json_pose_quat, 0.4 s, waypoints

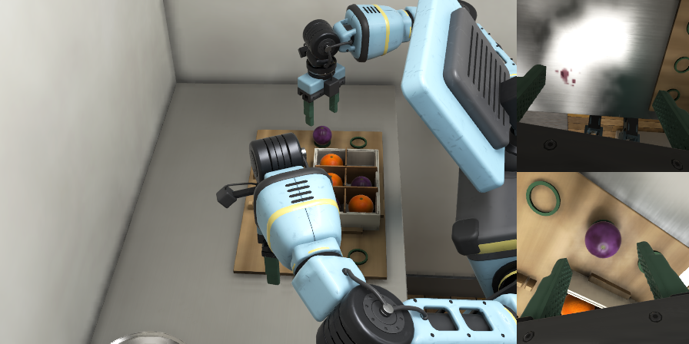R 506 -411 1010, 0 0 -100, -60 -80 0, 68. L 467 174 1158, 0 0 -100, 0 -100 0, 110. Base. Camera 249 972 2074, 22 -71 -66, -97 -24 -6
{"right": {"position": [0.506, -0.411, 1.010], "rotation": [0.001, -0.949, 0.316, 0.001], "gripper": 0.068}, "left": {"position": [0.467, 0.174, 1.158], "rotation": [0.000, 1.000, 0.000, 0.000], "gripper": 0.110}, "base": [0.000, 0.000, 0.000]}

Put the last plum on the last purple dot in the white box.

{"right": {"position": [0.505, -0.410, 0.992], "gripper": 0.066}}
